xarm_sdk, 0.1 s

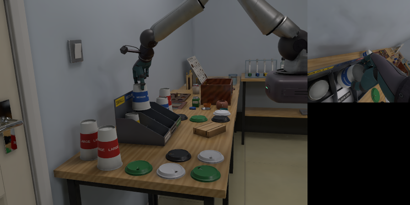R 689 6 219, 0 0 -100, 65 -76 0, 38, tips 15 11 124, 15 84 125, 6 43 72, -10 41 64, -22 40 58. Base. Camera 229 1168 427, 31 -92 -22, -95 -31 -5
arm.set_servo_cartesian([689.3, 6.3, 219.0, 180.0, 0.2, 40.5])
arm.set_gripper_position(333)
arm.move_thumb(14.8, 11.0, 124.3)
arm.move_index(14.7, 83.8, 125.4)
arm.move_middle(6.2, 43.3, 71.7)
arm.move_ring(-9.9, 40.7, 63.8)
arm.move_little(-21.6, 39.8, 57.7)
base.move(0.0, 0.0, 0.0)

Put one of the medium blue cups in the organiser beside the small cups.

arm.set_servo_cartesian([693.9, 8.2, 181.2, 180.0, 0.2, 40.2])
arm.set_gripper_position(316)
arm.move_thumb(14.8, 12.2, 124.3)
arm.move_index(14.8, 81.9, 125.4)
arm.move_middle(6.2, 43.3, 71.8)
arm.move_ring(-10.2, 40.8, 63.2)
arm.move_little(-21.3, 39.8, 57.8)
base.move(-0.1, 0.0, 0.0)
